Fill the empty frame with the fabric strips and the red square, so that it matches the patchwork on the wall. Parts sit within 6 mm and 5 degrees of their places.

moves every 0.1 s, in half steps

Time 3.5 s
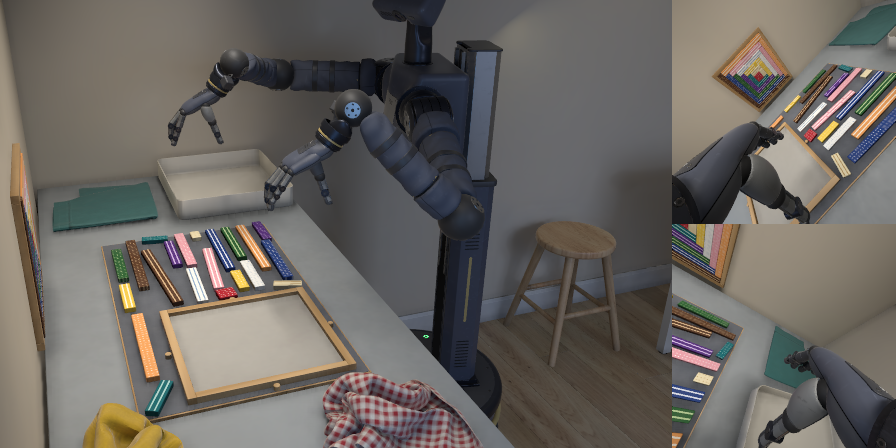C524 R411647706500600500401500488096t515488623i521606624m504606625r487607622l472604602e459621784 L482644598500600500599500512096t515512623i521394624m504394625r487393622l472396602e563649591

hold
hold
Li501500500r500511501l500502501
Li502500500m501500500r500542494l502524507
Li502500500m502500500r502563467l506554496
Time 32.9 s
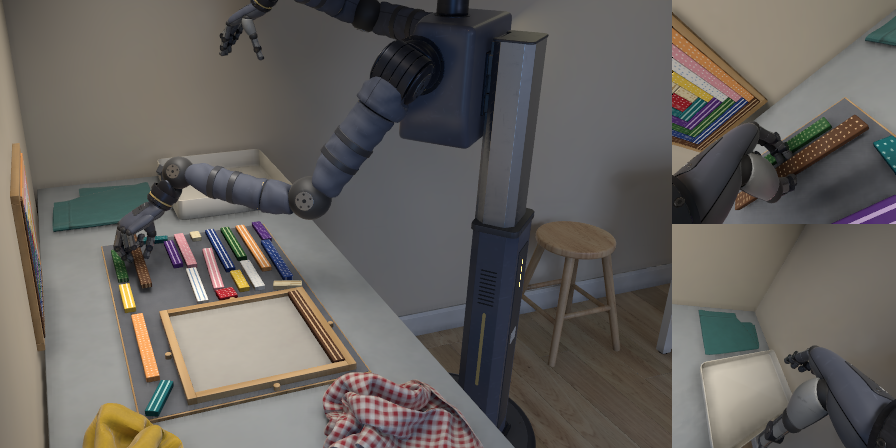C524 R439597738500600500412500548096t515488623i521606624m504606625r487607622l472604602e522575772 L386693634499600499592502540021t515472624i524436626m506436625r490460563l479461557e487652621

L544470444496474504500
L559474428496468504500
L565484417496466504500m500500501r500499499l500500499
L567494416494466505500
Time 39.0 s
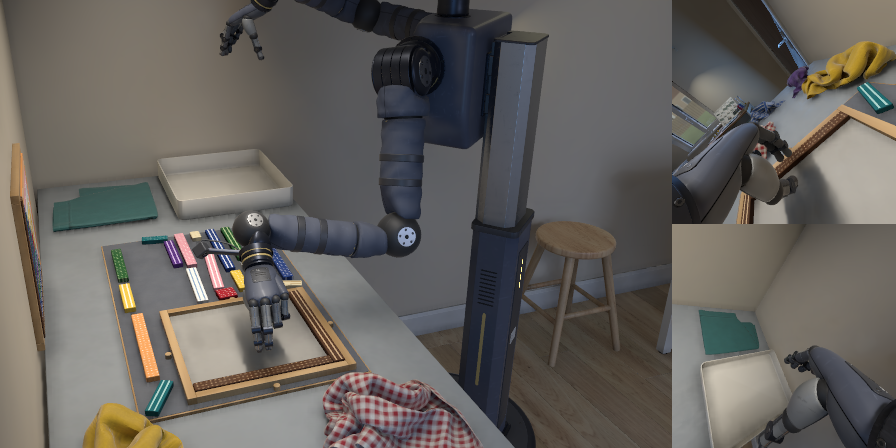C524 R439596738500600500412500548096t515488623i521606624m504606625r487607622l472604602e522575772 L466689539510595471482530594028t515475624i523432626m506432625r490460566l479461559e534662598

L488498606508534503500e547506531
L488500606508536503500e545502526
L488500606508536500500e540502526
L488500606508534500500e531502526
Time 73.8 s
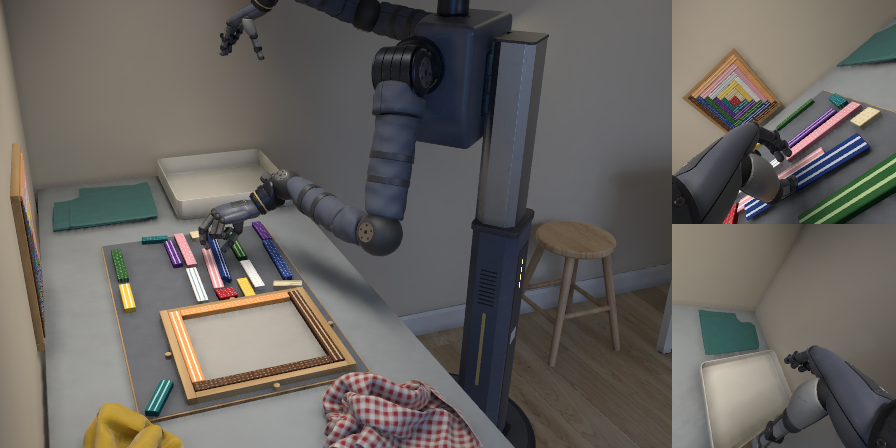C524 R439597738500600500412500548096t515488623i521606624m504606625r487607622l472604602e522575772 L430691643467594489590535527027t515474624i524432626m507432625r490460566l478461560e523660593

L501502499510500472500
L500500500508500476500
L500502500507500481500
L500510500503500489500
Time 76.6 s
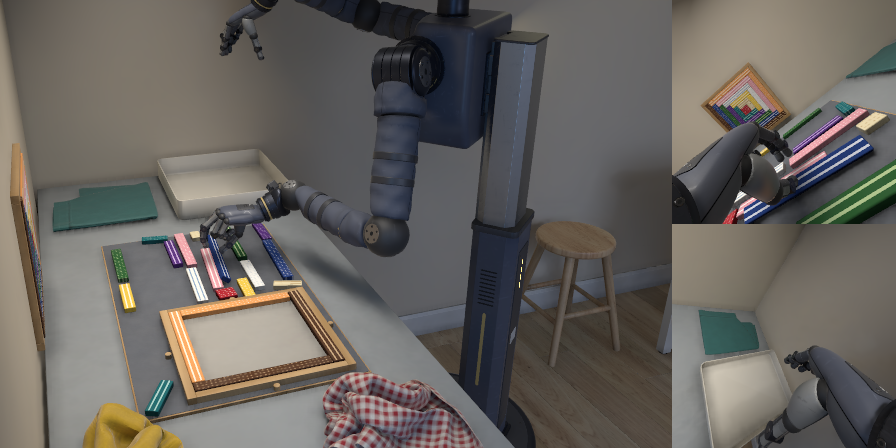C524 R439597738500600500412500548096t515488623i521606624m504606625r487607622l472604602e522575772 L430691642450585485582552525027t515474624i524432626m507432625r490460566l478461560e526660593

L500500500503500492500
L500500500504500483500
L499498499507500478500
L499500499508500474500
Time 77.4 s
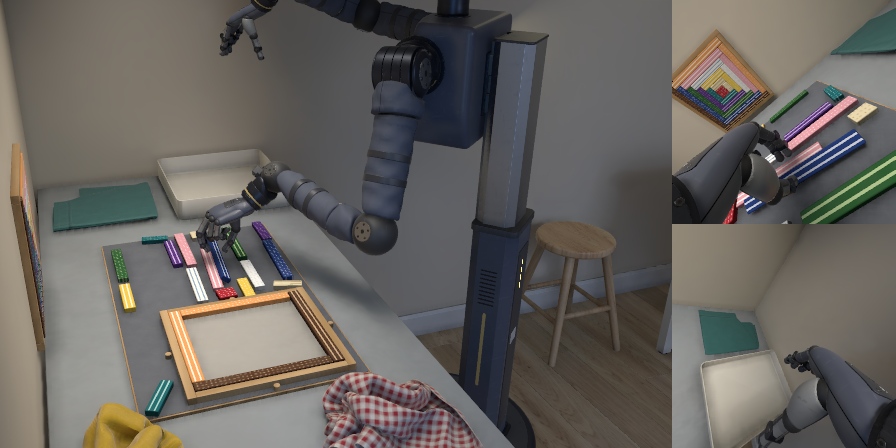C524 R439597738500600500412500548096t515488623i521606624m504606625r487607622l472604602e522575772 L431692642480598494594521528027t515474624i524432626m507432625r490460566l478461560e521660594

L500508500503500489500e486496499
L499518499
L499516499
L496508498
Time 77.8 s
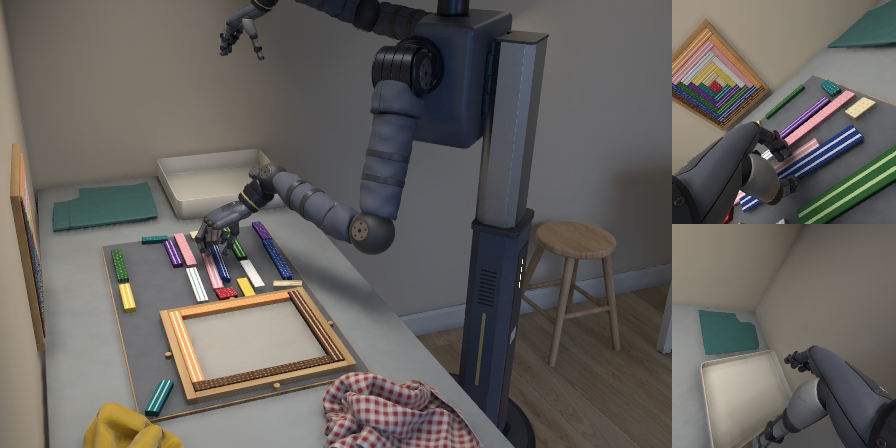C524 R439597738500600500412500548096t515488623i521606624m504606625r487607622l472604602e522575772 L430694642483598495594518529027t515474624i524432626m507432625r490460566l478461560e519660594

L490502498
L486500496
L488500495
L490500495
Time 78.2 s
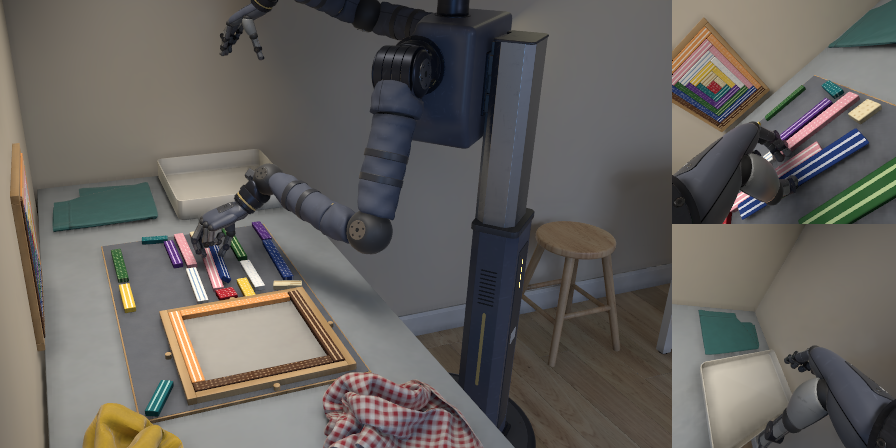C524 R439597738500600500412500548096t515488623i521606624m504606625r487607622l472604602e522575772 L428695641483598495594518529027t515475624i524432626m507432625r490460566l478461560e518659594

hold
L499496499
L503488500
L504482502
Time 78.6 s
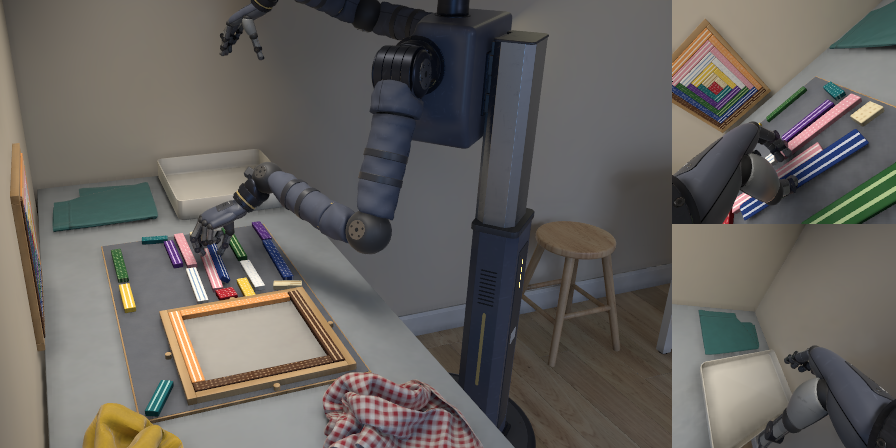C524 R439597738500600500412500548096t515488623i521606624m504606625r487607622l472604602e522575772 L428693641483598495594518529027t515475624i524432626m507432625r490460566l478461560e517659594

L506486503498500507500
L506494503495500515500
L507498502493500522500
L507498502492500526500
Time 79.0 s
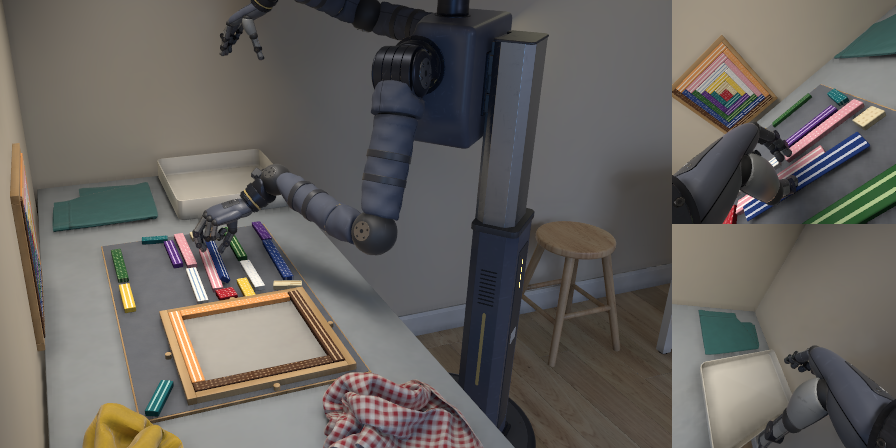C524 R439597738500600500412500548096t515488623i521606624m504606625r487607622l472604602e522575772 L428691641471595491591530528027t515475624i524432626m507432625r490460566l478461560e520660594

L508498503491500529500
L507500502493500528500
L507500502492500524500
L506500503493500519500e511500498
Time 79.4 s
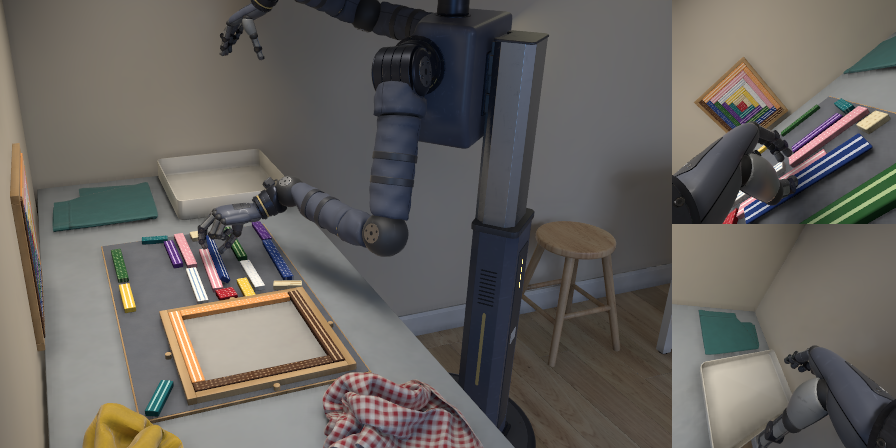C524 R439596738500600500412500548096t515488623i521606624m504606625r487607622l472604602e522575772 L429691642454588486584548525027t515475624i524432626m507432625r490460566l478461560e526660594

L503500503497500511500
hold
hold
hold
L499500499503500492500
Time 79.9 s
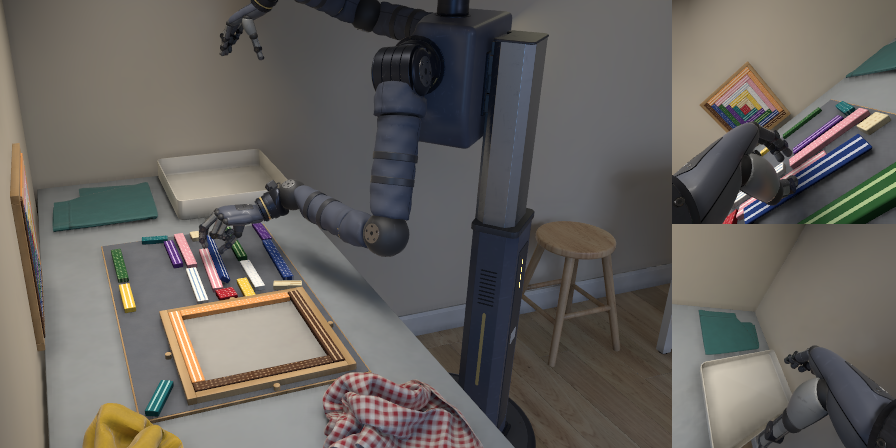C524 R439597738500600500412500548096t515488623i521606624m504606625r487607622l472604602e522575772 L429691642451586485582551525027t515475624i524432626m507432625r490460566l478461560e526660593

L499500499507500483500
L497500497507498475500
L496504498509498471500
L496504498509500468500
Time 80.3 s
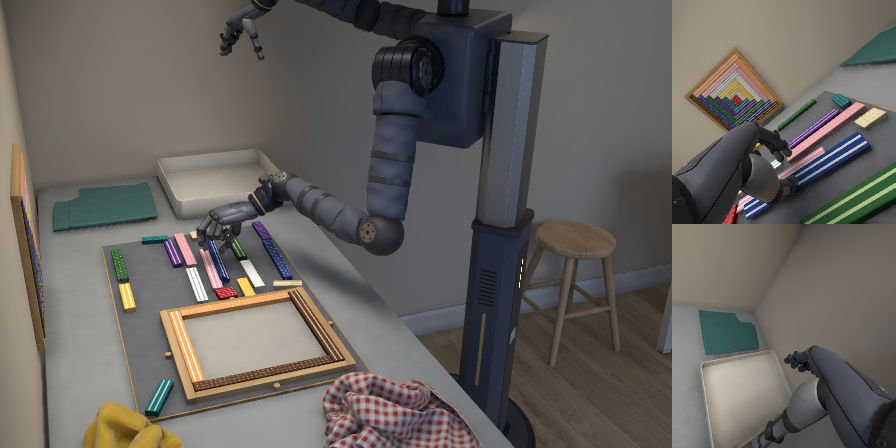C524 R439597738500600500412500548096t515488623i521606624m504606625r487607622l472604602e522575772 L429692642466593489589536528027t515475624i524432626m507432625r490460566l478461560e523660594

L496504498510500467500
L497504497510500467500
L497504497510500469500
L496502498508500474500
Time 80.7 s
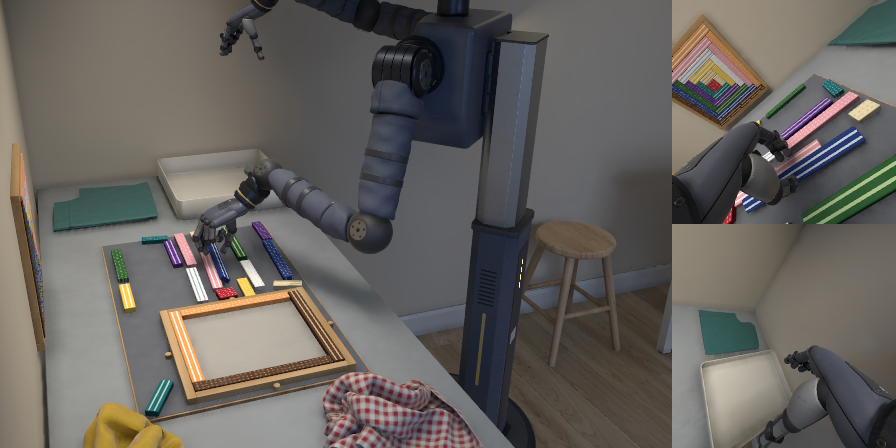C524 R439597738500600500412500548096t515488623i521606624m504606625r487607622l472604602e522575772 L429693642489599497595511530027t515475624i524432626m507432625r490460566l478461560e517660596

L497502500507500478500
L500508500504500486500
L501514499
L504510502e500500494
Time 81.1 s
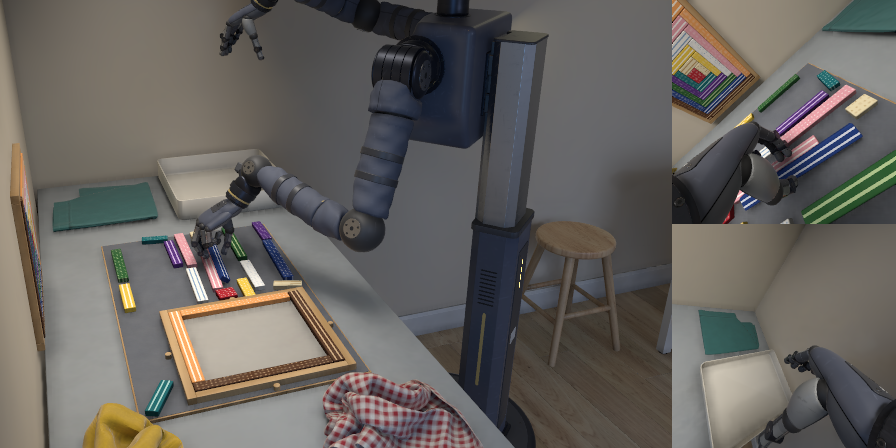C524 R439597738500600500412500548096t515488623i521606624m504606625r487607622l472604602e522575772 L430695642500600500595500530027t515475624i524432626m507432625r490460566l478461560e514660597

L507504502
L510500502
L511500503
L512500505
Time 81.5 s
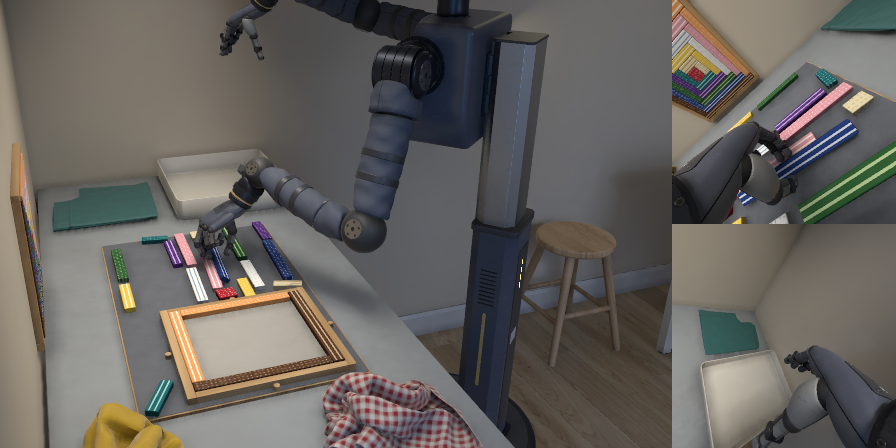C524 R439597738500600500412500548096t515488623i521606624m504606625r487607622l472604602e522575772 L431695642500600500595500530027t515475624i524432626m507432625r490460566l478461560e515660596

L512502505
L510502502
L504500502
hold
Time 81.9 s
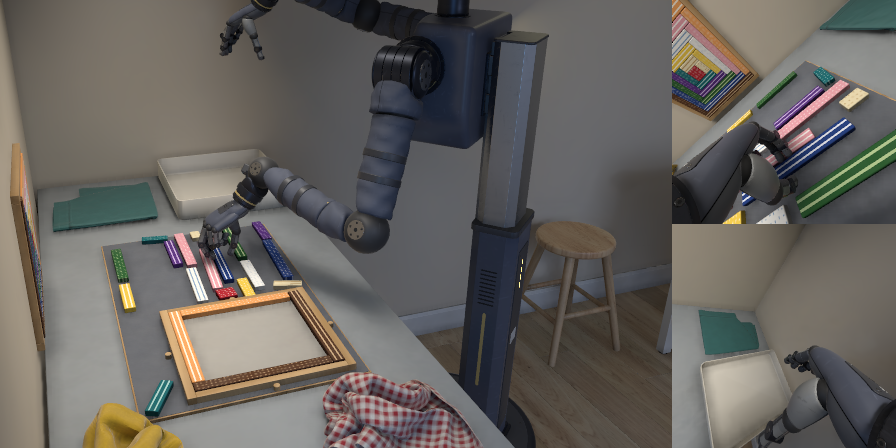C524 R439596738500600500412500548096t515488623i521606624m504606625r487607622l472604602e522575772 L433695643500600500595500530027t515475624i524432626m507432625r490460566l478461560e516660596

hold
L500502500500498500500
L501504499500494500500
L504504499
L506504500
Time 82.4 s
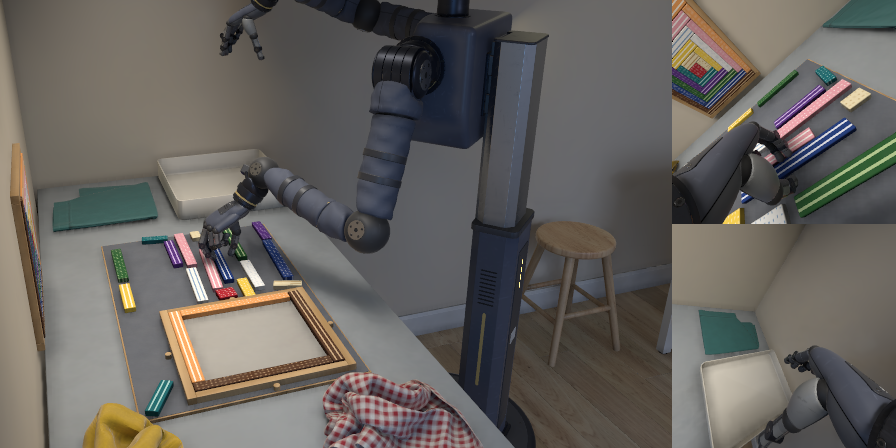C524 R439597738500600500412500548096t515488623i521606624m504606625r487607622l472604602e522575772 L433696643500600500595500532027t515475624i524433625m507432625r490460566l478461560e517660597

L508504503
L510504505m499501500
L508502503
hold
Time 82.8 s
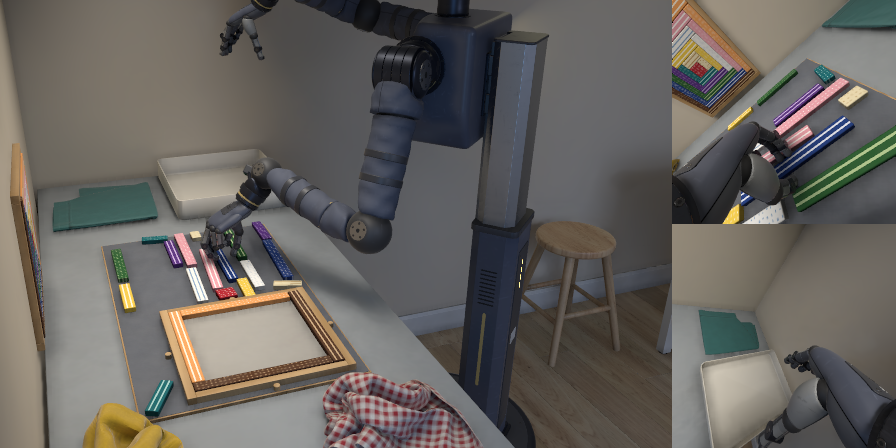C524 R439596738500600500412500548096t515488623i521606624m504606625r487607622l472604602e522575772 L435696643500600500595501532028t515474624i524432625m506432625r490460566l478461560e518661597

L504502502
L503500500
L500492500
L497482500m501501500
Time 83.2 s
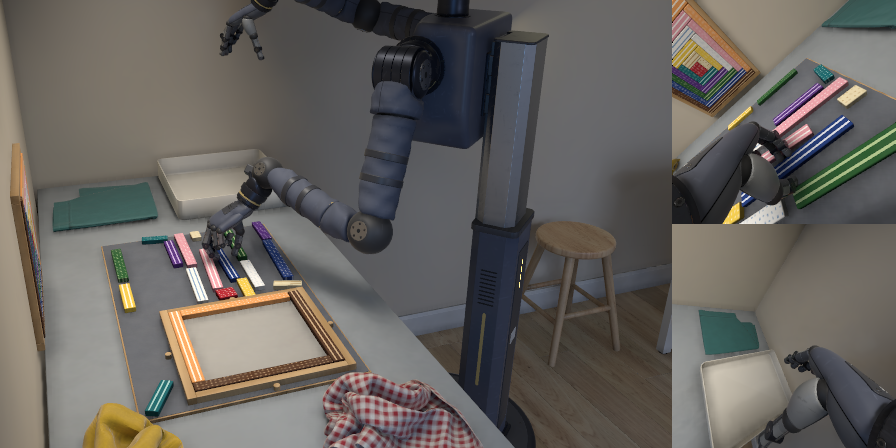C524 R439597738500600500412500548096t515488623i521606624m504606625r487607622l472604602e522575772 L435696643500600500595500532027t515474624i524432626m506432625r490460566l478461560e518661597

L494478500
L497480500
L499488501
hold
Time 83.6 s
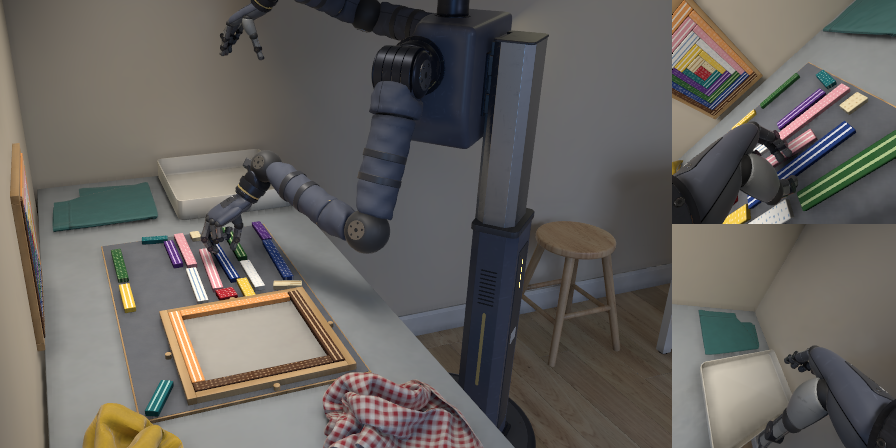C524 R439597738500600500412500548096t515488623i521606624m504606625r487607622l472604602e522575772 L435692643500600500595500532027t515474624i524432626m507433625r490460566l478461560e517660597

L500498500
hold
L500500497
L504506486500496500500
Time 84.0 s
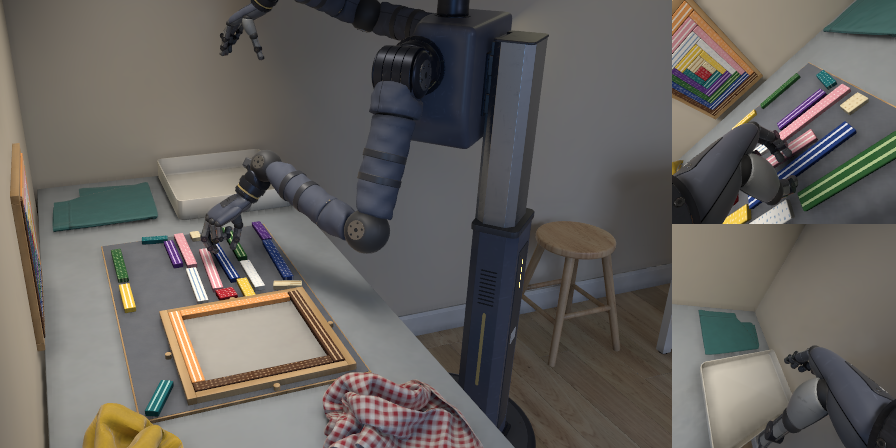C524 R439597738500600500412500548096t515488623i521606624m504606625r487607622l472604602e522575772 L435692643500600500595500533027t515474624i524432626m507433625r490460566l478461560e517660597

L507510475500494500500
L509512468501492501500
L509514468500492500500
L507518481500494500500
